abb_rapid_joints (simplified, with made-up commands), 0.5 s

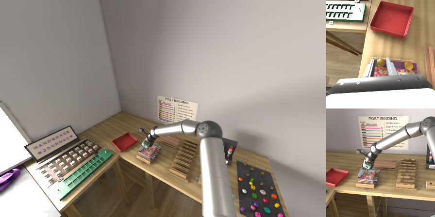R joints 22 56 52 92 -27 27 -36, 650 225 84, 24 51 -83, 90 -43 0, 32. Torso joints 474. Base. Camera 23 139 735, 88 -11 -46, -12 -99 0
MoveAbsJ [22.1,55.6,51.7,92.3,-26.9,26.9,-36.2], v10, fine, tool0;
g_MoveTo 32.2;
Set_torso [474.3];
Set_base [0.0,0.0,0.0];

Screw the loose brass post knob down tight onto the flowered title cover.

MoveAbsJ [18.0,55.4,50.0,87.1,-29.2,36.6,-39.3], v50, fine, tool0;
Set_base [-0.1,0.1,0.0];
